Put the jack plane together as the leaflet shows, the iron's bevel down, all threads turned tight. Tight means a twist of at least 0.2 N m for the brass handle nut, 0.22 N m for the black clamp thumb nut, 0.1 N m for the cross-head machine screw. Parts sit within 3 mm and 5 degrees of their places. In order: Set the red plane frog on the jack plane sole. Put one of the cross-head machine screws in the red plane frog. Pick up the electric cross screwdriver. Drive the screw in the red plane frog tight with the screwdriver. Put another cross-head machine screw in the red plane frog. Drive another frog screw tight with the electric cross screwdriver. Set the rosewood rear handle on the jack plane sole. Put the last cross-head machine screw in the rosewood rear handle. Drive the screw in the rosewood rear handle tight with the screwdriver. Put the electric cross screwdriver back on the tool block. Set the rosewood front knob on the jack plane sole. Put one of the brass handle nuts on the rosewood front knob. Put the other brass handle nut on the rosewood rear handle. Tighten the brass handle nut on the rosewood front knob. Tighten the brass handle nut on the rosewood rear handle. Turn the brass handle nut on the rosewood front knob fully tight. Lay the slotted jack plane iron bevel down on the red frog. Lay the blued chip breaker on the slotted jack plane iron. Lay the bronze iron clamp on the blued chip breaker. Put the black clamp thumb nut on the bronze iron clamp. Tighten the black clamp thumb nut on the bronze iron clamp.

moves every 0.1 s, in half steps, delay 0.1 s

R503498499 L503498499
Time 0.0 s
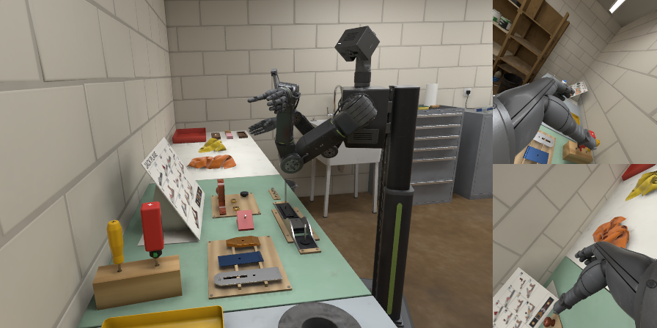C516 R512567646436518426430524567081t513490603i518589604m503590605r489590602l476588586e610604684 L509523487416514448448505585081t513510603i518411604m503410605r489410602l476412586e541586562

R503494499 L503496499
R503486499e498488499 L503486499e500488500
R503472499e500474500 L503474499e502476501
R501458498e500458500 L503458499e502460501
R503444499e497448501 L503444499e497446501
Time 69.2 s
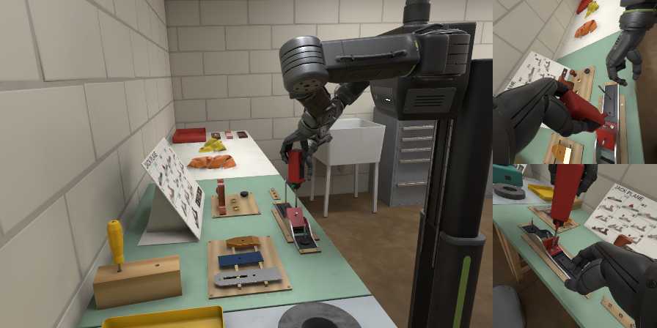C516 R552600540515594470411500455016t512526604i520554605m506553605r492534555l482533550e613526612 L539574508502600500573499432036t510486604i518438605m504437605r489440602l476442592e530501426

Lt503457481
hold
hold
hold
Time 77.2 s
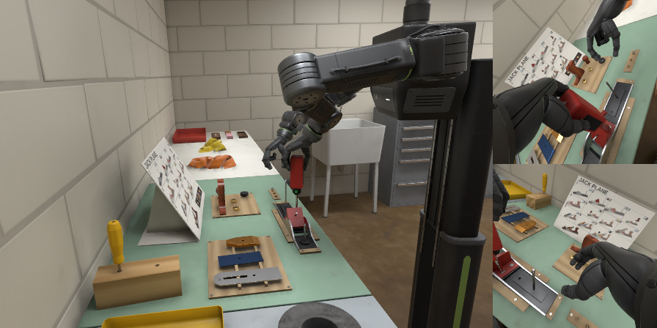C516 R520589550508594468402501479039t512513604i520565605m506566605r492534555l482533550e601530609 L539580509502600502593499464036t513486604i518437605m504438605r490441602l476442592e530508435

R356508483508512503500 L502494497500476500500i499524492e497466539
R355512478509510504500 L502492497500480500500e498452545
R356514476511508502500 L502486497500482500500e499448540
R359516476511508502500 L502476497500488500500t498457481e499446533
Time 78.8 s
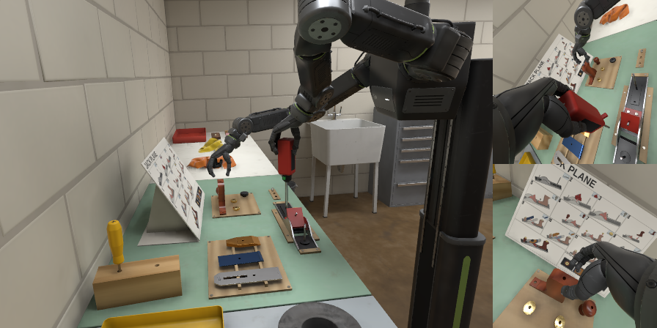C516 R472594544503597476401500489040t512513604i520565605m506566605r492534555l482533550e565539580 L526560483503600502583499444035t507486604i519438605m505437605r489439603l476442592e539477404

L466488430502532501500t506457481r501507498e556522398
L477490452502522501500e540516435
L488494472
hold
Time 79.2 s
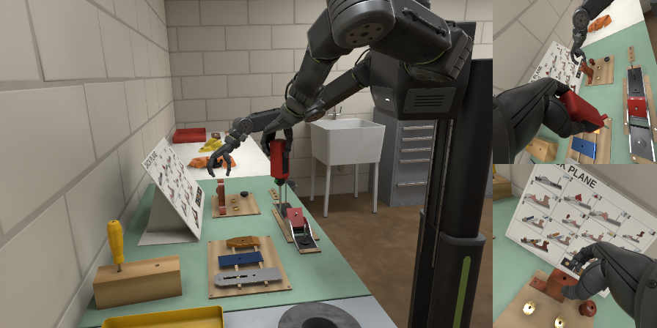C516 R472594544503597476401500489040t512513604i520565605m506566605r492534555l482533550e565539580 L521558474502600502573500432035t506485604i519438605m505437605r490438602l476442592e547481390

hold
hold
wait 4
R503498502
hold
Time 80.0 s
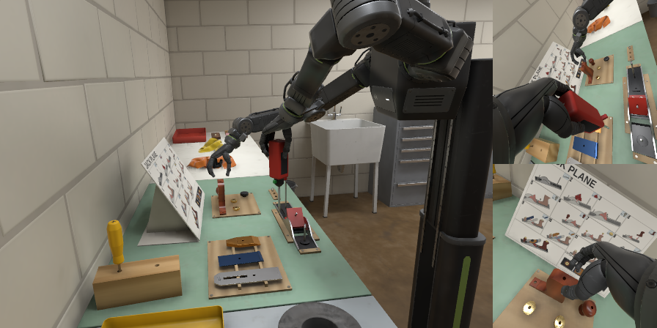C516 R472594544503597476401500489040t512513604i520565605m506566605r492534555l482533550e565539580 L521558473502600502573500432035t506485604i519438605m505437606r490438602l476442592e548481389

Lt506457481r501507498
hold
hold
hold
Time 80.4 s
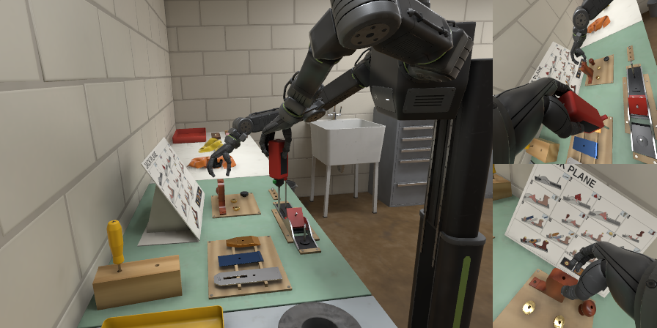C516 R472594544503597476401500489040t512513604i520565605m506566605r492534555l482533550e565539580 L521558473502600502573500432035t503485603i519439605m505436606r490437602l476442592e548481389

Lt510458482m499515495r500507499
hold
hold
hold
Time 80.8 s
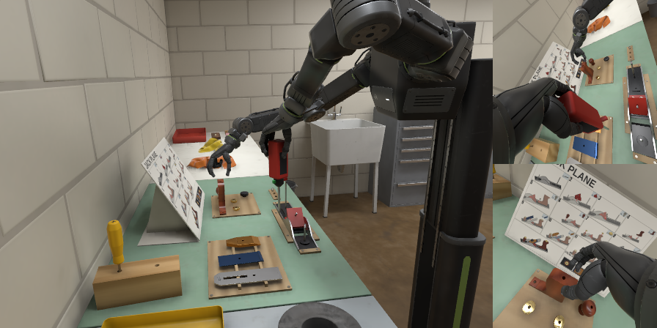C516 R472594544503597476401500489040t512513604i520565605m506566605r492534555l482533550e565539580 L521558473502600502573500432034t502485603i519439605m505436606r489436603l476442592e548481389

R505510493
R505522489 Lt512458482
R505536489500498500500
R504540491
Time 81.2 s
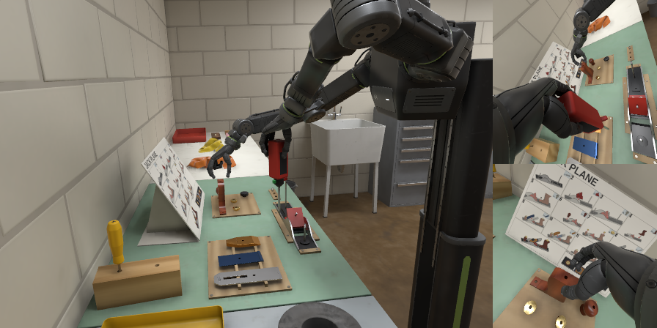C516 R472597543503597476401500489040t512513604i520565605m506566605r492534555l482533550e565540579 L521558473502600502573500432035t504485603i519439605m505436606r489437603l476442592e548481389

R505536493
R505526496
R504514498499500502500
R503506499
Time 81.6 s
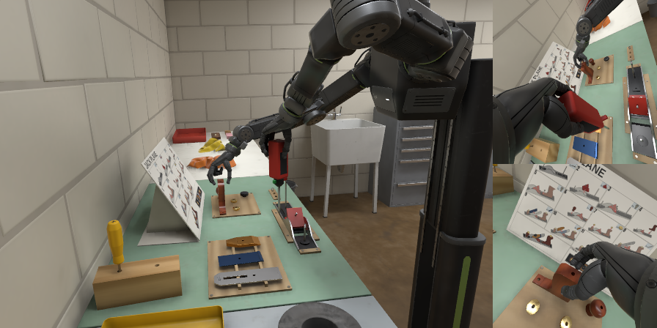C516 R473602542503597476401501488040t512513604i520565605m506566605r492534555l482533550e565542576 L521558473502600502573500432035t504485603i519439605m505436606r489437603l476442592e548481389

hold
hold
hold
Rt500503500i500497500m500497500 Lt511457482
Rt500506500i500495500m500495500
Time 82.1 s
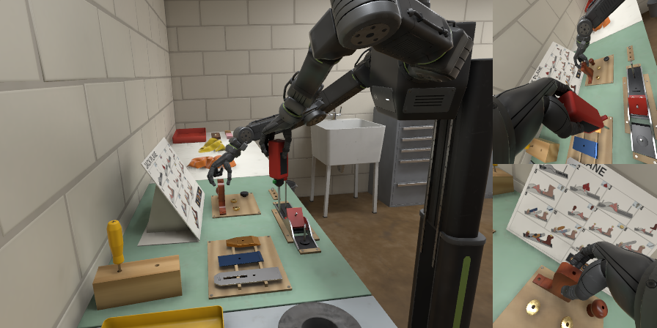C516 R473603542503597476401500489039t512514604i520565605m506565605r492534555l482533550e565542576 L521558473502600502573500432035t504485603i519439605m505436606r489437603l476442592e548481389

hold
Rt500505500i500496500m500495500
Rt500504500i500496500m500495500
Rt500504500i500496500m500495500
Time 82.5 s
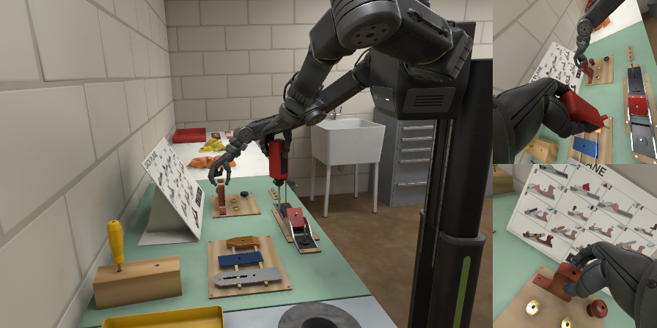C516 R473603542503597476401500489027t512520604i520559605m506559605r492534555l482533550e565542576 L521558473502600502573500432035t505485604i519439605m505436605r489437603l476442592e548481389

Rt500504500i500496500m500495500
Rt500504500i500496500m500495500
Rt500499500i500496500m499500500
Rt500502499i499500500m500499499
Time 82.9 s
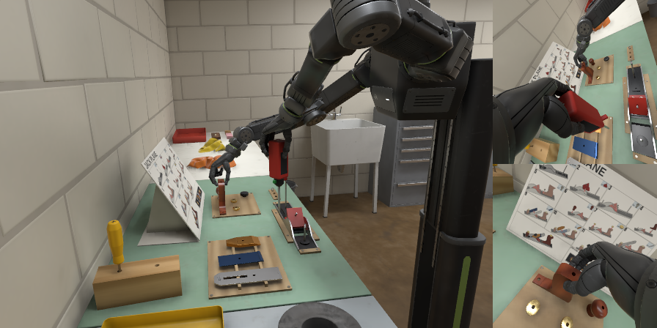C516 R472602542503597476401500489022t512521605i520555605m506556606r492534555l482533550e565542576 L521558473502600502573500432035t505485604i519439605m505436605r489437603l476442592e548481389

Rt501508498i499499499m500497498
Rt501514497i499496499m500494498r500500497l500500498
Rt501515496i499494498m499493498
Rt501513497
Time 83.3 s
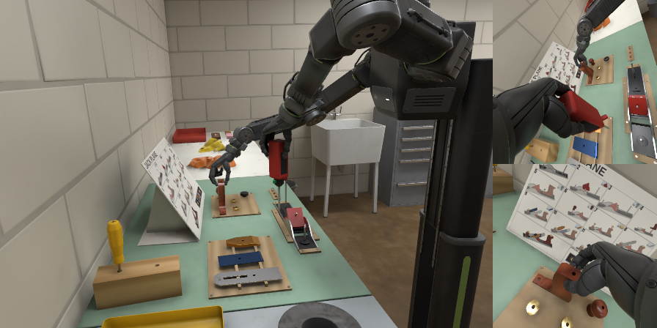C516 R472603542503597476401500489020t513524604i520556605m505556605r492534553l482533548e565542576 L521558473502600502573500432035t505485604i519439605m505436605r489437603l476442592e548481389

Ri499493498m499492497r500500498l501500498
Rr500500498
Rr500500498l501500498
hold
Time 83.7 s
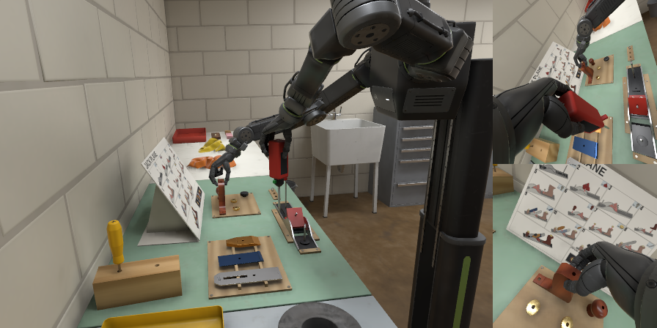C516 R473603542503597476401500489019t512523604i519555605m505555605r492534551l483533546e565542576 L521558473502600502573500432035t505485604i519439605m505436605r489437603l476442592e548481389

Rt501513496i500494499m500493498r500500498l500500498
R504496501
R504490501
R503482499r500501498l500501499
R503470499
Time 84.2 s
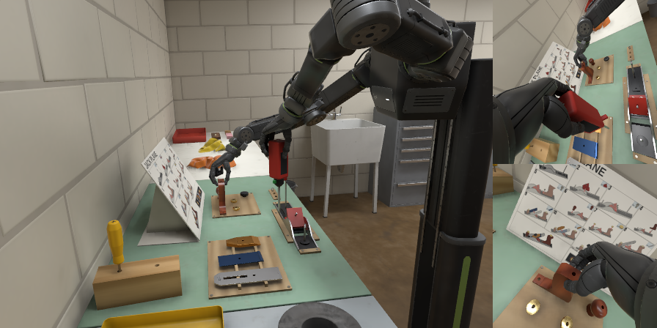C516 R473602543503597476401500489019t512523604i520555605m505555605r492534549l482533544e565542577 L521558473502600502573500432035t505485604i519439605m505436605r489437603l476442592e548481389

R503456499
R504442501
R519430496
R543424491e524478550
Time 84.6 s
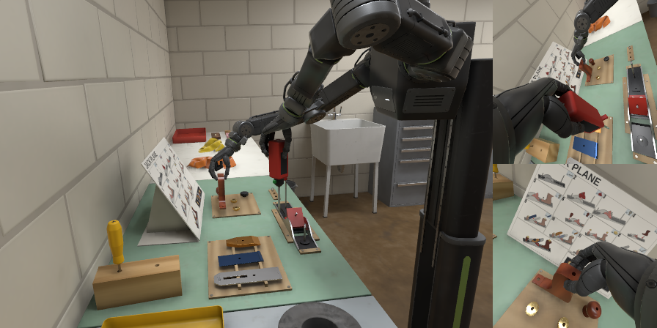C516 R473594543502597476401500489019t512523604i520555605m505555605r492535548l482534544e566540580 L521558473502600502573500432035t505485604i519439605m505436605r489437603l476442592e548481389

R572422484
R597422479
R616424476
R623426473
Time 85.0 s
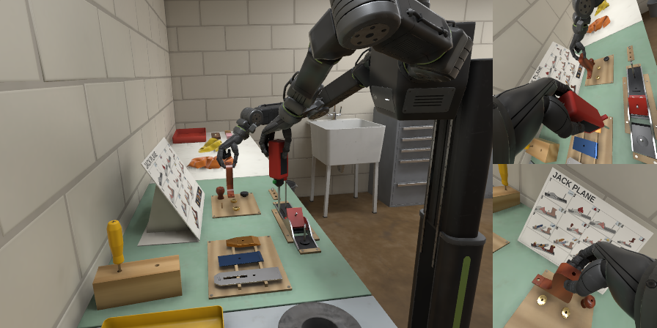C516 R485582540502597476401499489019t512523604i520555605m505555605r492535548l482534544e574537591 L521558473503600502573500432035t505485604i519439605m505436605r489437603l476442592e548481389

R626426473
R626426473
R626430475
R628440476
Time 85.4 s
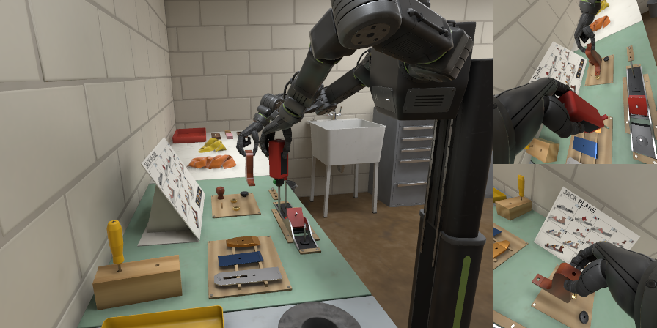C516 R505570536502597476401499489019t512523604i520555605m505555605r492535548l482534544e584534600 L521558473503600502573500432035t505485604i519439605m505436605r489437603l476442592e548481389

R632454481
R636470487e563466543
R623490490
R598512492
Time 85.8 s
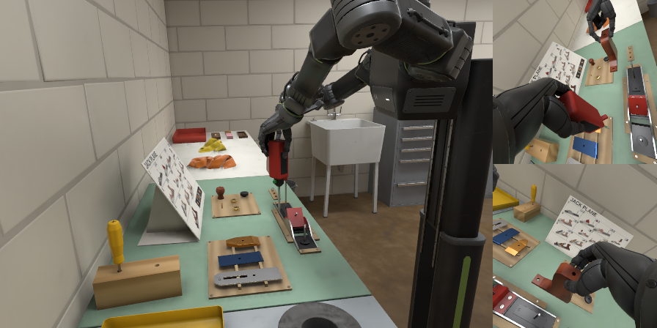C516 R525565533501597476401499489019t512523604i520555605m505555605r492535548l482534544e594529607 L521558473502600502573500432035t505485604i519439605m505436605r489437603l476442592e547481389

R564524495
R534528497
R516524499
hold
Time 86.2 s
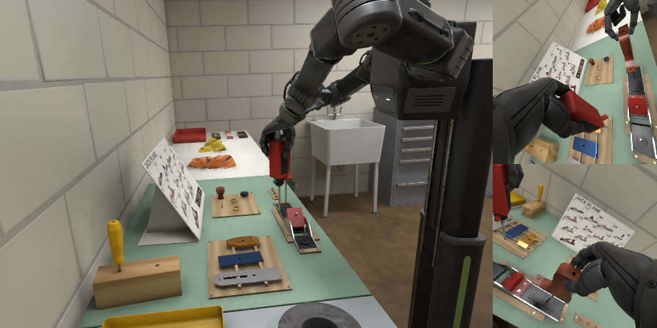C516 R533569533502597476401500489019t512523604i520555605m505555605r492535548l482534544e598529609 L521558473502600502573500432035t505485604i519439605m505436605r489437603l476442592e547481389

L503496499
hold
hold
hold
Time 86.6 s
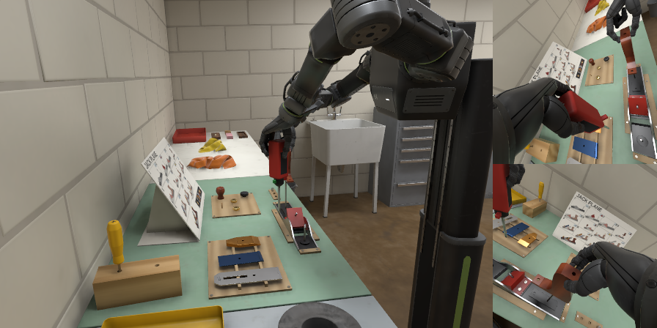C516 R533570533503597476401500489019t512523604i520555605m505555605r492535548l482534544e599529609 L521558473502600502573500432035t505485604i519439605m505436605r489437603l476442592e547481389

hold
Rt500512497i499494498r499501499l500501499
hold
hold
hold
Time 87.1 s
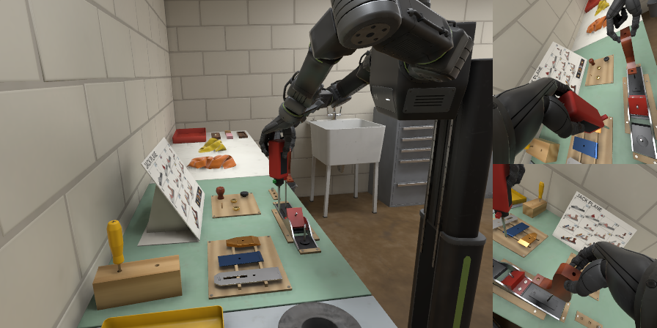C516 R533570533503597476401500489019t512523604i520555605m505555605r491535547l482535543e599529609 L521558473502600502573500432035t505485604i519439605m505436605r489437603l476442592e547481389

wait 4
R503500499503502499500
R503504499503504499500
R502508497504504501500
R502510497503504499500
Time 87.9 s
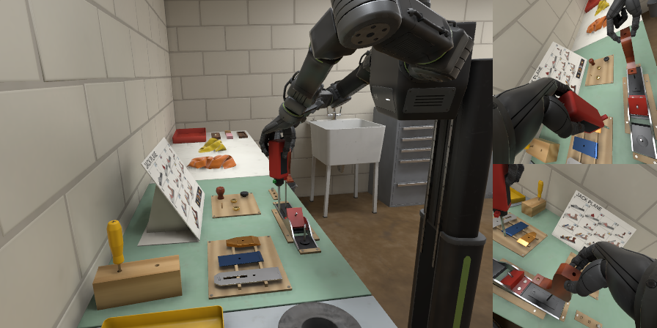C516 R533570533503597477400500490019t512523604i520555605m505555605r491535547l482535543e598530608 L521558473502600502573500432035t505485604i519439605m505436605r489437603l476442592e547481389

R502510497503502499500
R503510499
R503512499
R503510499
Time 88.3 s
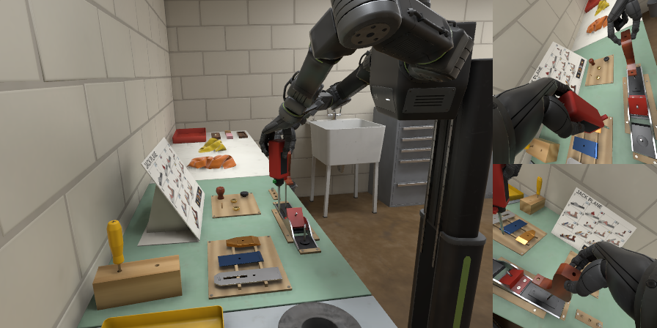C516 R533572533503597478400501491019t512523604i520555605m505555605r491535547l482535543e598531607 L521558473502600502573500432035t505485604i519439605m505436605r489437603l476442592e547481389

R503510499
hold
hold
R503500499
